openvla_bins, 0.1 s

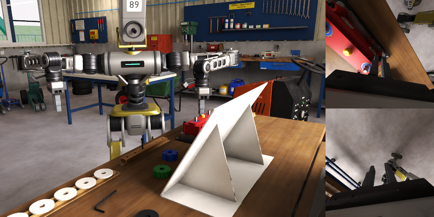R -458 -2 1171, 2 97 24, -53 -19 82, 28. L 180 15 1256, 2 97 25, -6 -24 97, 8. Base. Camera 412, -2 -97 -25

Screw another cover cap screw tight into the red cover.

128 128 128 128 128 128 64 128 128 128 129 170 139 0 128 128 128
